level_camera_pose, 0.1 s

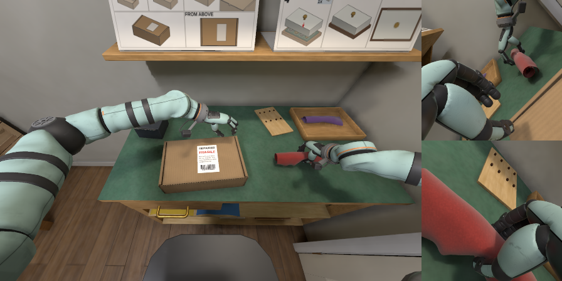R 370 489 297, 0 100 4, -2 -4 100, 21, tips 12 24 104, 17 56 105, 4 58 105. L 61 392 340, 39 92 2, -92 39 -3, 29, tips 12 -19 104, 18 -60 105, 3 -60 105. Base. Head 0 43. Camera 536, 0 79 62, 100 0 0
R592622324500600504498496600021t500500500i500500500m500500500 L515598335539592502408539497029t500500500i500500500m500500500 B500500500 E500500

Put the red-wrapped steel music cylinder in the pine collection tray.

R593620325500600505498495600006t502514496i499489497m500495499 Lt500499500i500501500 E499500
